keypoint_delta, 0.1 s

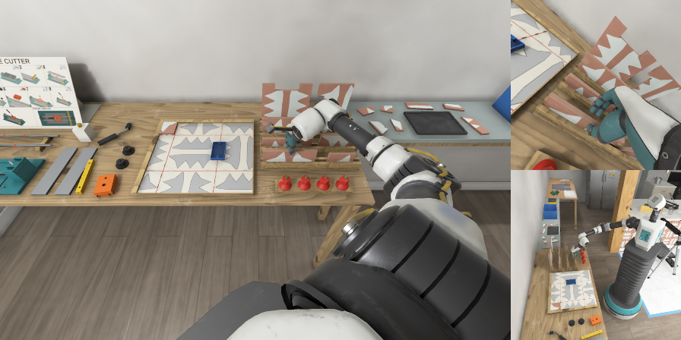R 129 617 620, 1 100 0, 0 0 100, 22, tips 15 29 124, 23 65 126, 6 65 125, -10 40 66, -21 39 59. Base. Head -40 50. Camera 706, 0 77 64, 100 0 0

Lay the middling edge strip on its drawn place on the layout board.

R500512500499500510499500490t500505500i500494500m500495500r500500500l500500500 B500500500
